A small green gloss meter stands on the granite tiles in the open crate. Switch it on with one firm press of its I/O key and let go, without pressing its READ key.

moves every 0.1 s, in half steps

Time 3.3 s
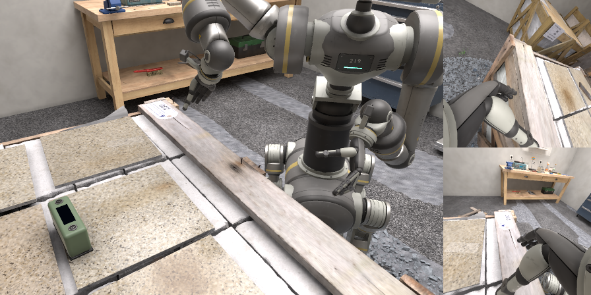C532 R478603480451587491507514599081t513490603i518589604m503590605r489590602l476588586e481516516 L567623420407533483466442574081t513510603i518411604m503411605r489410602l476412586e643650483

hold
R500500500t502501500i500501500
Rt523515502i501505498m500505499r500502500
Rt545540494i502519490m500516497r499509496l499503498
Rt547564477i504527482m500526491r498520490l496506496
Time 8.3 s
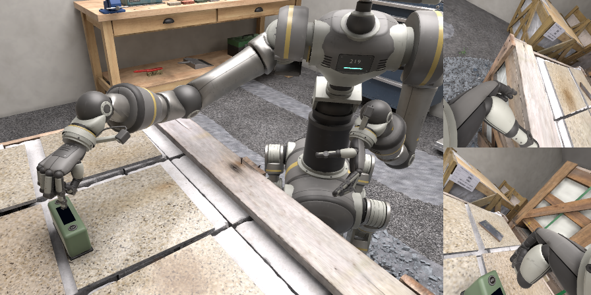C532 R427611377489593466470464412000t518537568i515540604m505537563r492534556l481533550e476601475 L567623420407533483466441573081t513510603i518411604m503411605r489410602l476412586e643650483

R498508501
R499518505
R500532507
R500542507
R500542504
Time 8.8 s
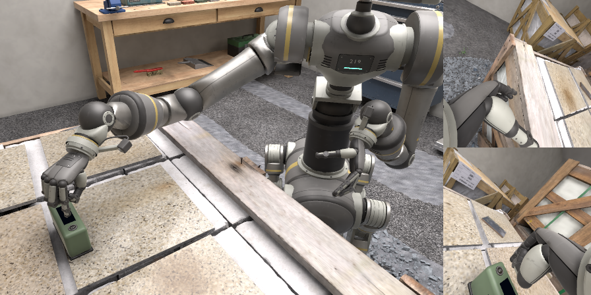C532 R426618378489593466471464411000t518537568i515540604m505537563r492534556l481533550e477604477 L567623420407533483466441573081t513510603i518411604m503411605r489410602l476412586e643650483

R501538502
R500530500
R500524500
R500518500
R500514500
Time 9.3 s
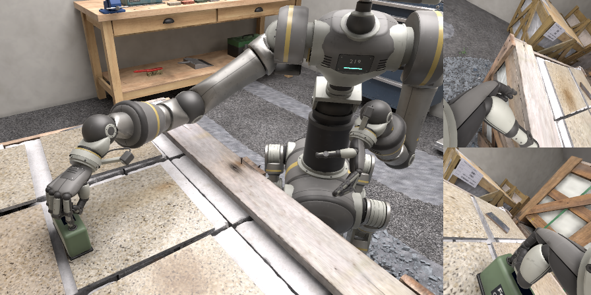C532 R426625378489593466471464412000t518537568i515540604m505537563r492534556l481533550e478607478 L567623420407533483466441573081t513510603i518411604m503411605r489410602l476412586e643650483

R500512500
R500512500i500503501
R500512500
hold
Ri499503501
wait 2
R500498500i499502501
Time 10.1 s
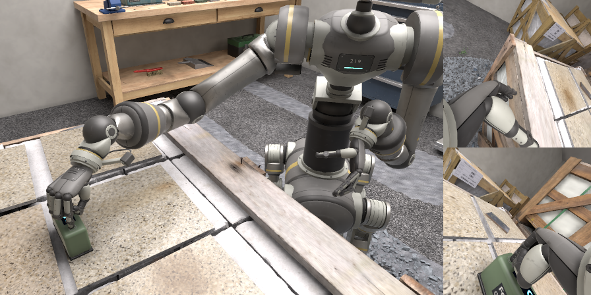C532 R426625378489593465471463412000t518537568i514541604m505537563r492534556l481533550e478607478 L567623420407533483466441573081t513510603i518411604m503411605r489410602l476412586e643650483

R500480500
R503452501i500500499
R509426507i500497499
R515414517
R522412524i500499500
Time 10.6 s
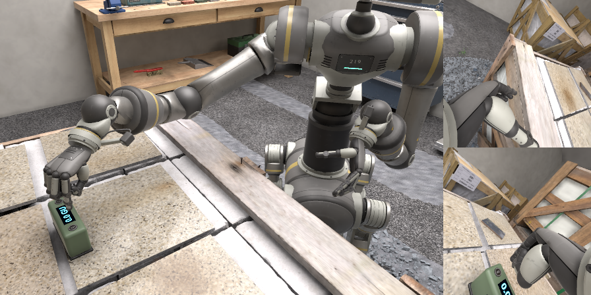C532 R428611380489593466471464412000t518537568i514541605m505537563r492534556l481533550e476603480 L566623420407533483466441573081t513510603i518411604m503411605r489410602l476412586e643650483

R527424530
R530438531
R527456526
R522472522
R514486512
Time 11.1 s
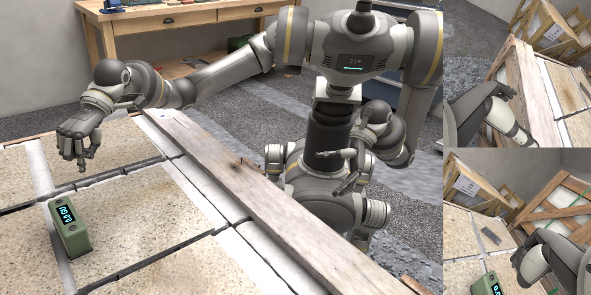C532 R435596387489593466471464412000t518537568i514540605m505537563r492534556l481533550e472600487 L567623420407533483466441573081t513510603i518411604m503411605r489410602l476412586e643650483

hold
R500500500
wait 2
Rt499501504i499505502m500500502
Rt498496521i499520504m499502515r500499508l500499503
Rt496477534i500535502m498515532r499506529l501497517
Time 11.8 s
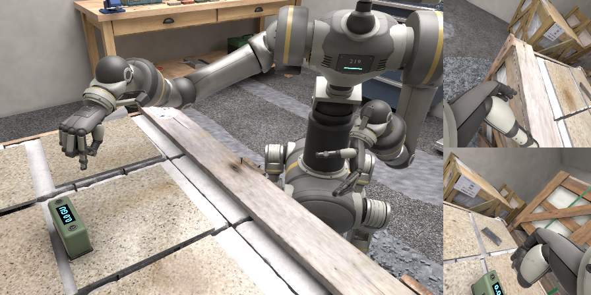C532 R436595388489593466471464412000t517537574i514547606m505536567r492533557l481532551e472600487 L566623420407533483466441573081t513510603i518411604m503411605r489410602l476412586e643650483

Rt496457530i503540498m498542538r498528544l498516537
Rt497459516i504528497m499546527r498550536l494546535
Rt499472502i503519496m500532511r499546517l494556517
Rm500518500r500527503
Rt500496499r500514499l501514495
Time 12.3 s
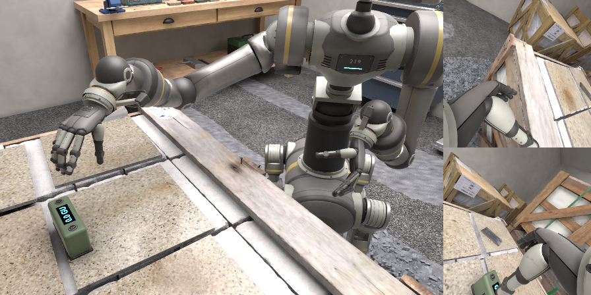C532 R436595388489593466471464411081t513491604i517588605m503584606r490583603l475583589e472600487 L566623420407533483466441573081t513510603i518411604m503411605r489410602l476412586e643650483

Rl501505497
Rm500502500
hold
hold
hold
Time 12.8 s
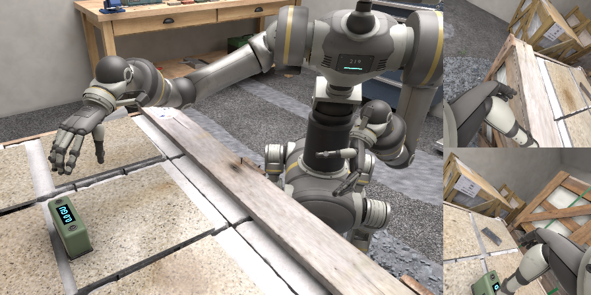C532 R436595388489593466471464412081t513490603i517589604m503590605r489590602l477586587e472600487 L566623420407533483466441573081t513510603i518411604m503411605r489410602l476412586e643650483

hold
hold
hold
hold
hold
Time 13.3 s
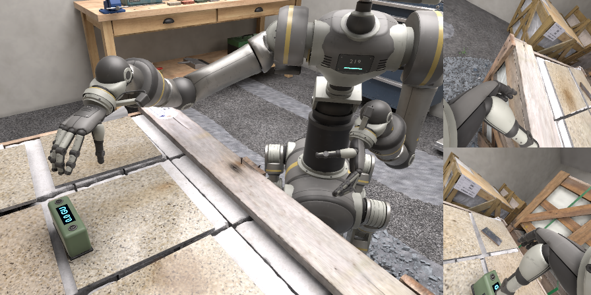C532 R436595388489593466471464411081t513490603i517589604m503590605r489590602l477586587e472600487 L566623420407533483466441573081t513510603i518411604m503411605r489410602l476412586e643650483

done
